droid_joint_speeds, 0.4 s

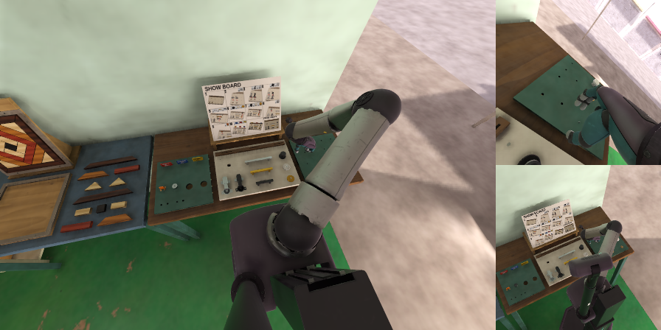R joints 49 64 35 100 78 -58 -43, 487 -274 962, 0 0 -100, 8 -100 0, 52, tips 15 13 125, 24 81 125, 7 80 125, -9 40 65, -22 40 59. Torso joints 883. Base. Head -12 60. Camera 8 139 1752, 49 -10 -87, -20 -98 0

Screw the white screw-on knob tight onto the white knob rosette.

[0.59, -0.05, -0.17, -0.06, -1.15, 1.22, -0.72, 0.45, 0.000, 0.000, 0.000, 0.000, 0.000, 0.000, 0.000, 0.000, 0.000, 0.000, 0.000, 0.000, 0.003, 0.000, -0.001, 0.000, 0.000, 0.000, 0.000, 0.00, 0.00]
